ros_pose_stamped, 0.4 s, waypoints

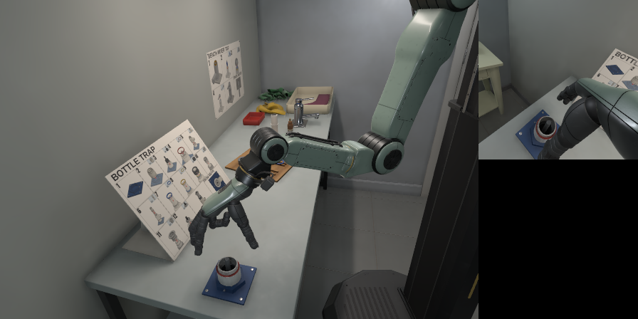R 607 269 115, -2 25 -97, 100 5 -1, 115, tips 19 -12 148, 31 122 150, 8 123 150, -13 49 80. Base. Camera 487 779 617, 11 -88 -47, -99 -7 -10
pose: {position: {x: 0.6069, y: 0.2693, z: 0.1154}, orientation: {x: -0.683, y: -0.720, z: -0.082, w: 0.095}}
gripper: {position: 0.1152}
thumb: {thumb_x: 0.0193, thumb_y: -0.0124, thumb_z: 0.1476}
index: {index_x: 0.0305, index_y: 0.1218, index_z: 0.1501}
middle: {middle_x: 0.0081, middle_y: 0.1234, middle_z: 0.1496}
ring: {ring_x: -0.0132, ring_y: 0.0486, ring_z: 0.0797}
base: {forward: 0.0000, left: 0.0000, turn_left: 0.000}

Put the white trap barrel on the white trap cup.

pose: {position: {x: 0.5952, y: 0.2013, z: 0.1204}, orientation: {x: -0.667, y: -0.736, z: -0.074, w: 0.088}}
gripper: {position: 0.0869}
thumb: {thumb_x: 0.0192, thumb_y: 0.0000, thumb_z: 0.1490}
index: {index_x: 0.0305, index_y: 0.1044, index_z: 0.1501}
middle: {middle_x: 0.0081, middle_y: 0.1065, middle_z: 0.1501}
ring: {ring_x: -0.0132, ring_y: 0.0486, ring_z: 0.0793}
